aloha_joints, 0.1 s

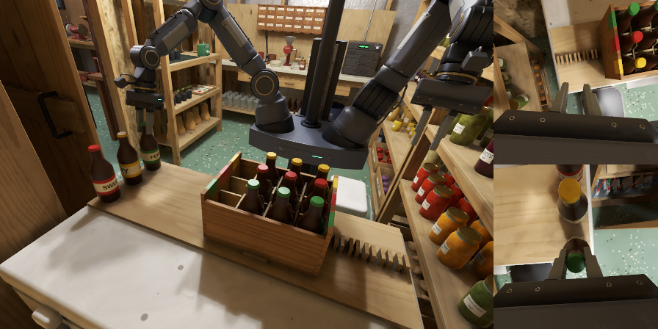R joints 73 23 44 96 -32 47 -18, 422 -499 165, 26 0 -97, -1 -100 0, 26. L joints -13 -2 -13 110 -17 53 -12, 422 268 296, 33 -9 -94, -27 -96 0, 23. Torso joints 582. Base. Camera 979 63 500, -80 -28 -53, -36 93 5
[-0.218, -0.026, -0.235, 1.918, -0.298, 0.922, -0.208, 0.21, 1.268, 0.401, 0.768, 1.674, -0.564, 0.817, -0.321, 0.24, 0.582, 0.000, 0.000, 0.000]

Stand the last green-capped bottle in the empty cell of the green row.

[-0.218, -0.027, -0.236, 1.918, -0.297, 0.922, -0.209, 0.21, 1.269, 0.385, 0.774, 1.672, -0.553, 0.832, -0.324, 0.00, 0.582, 0.000, 0.000, 0.000]
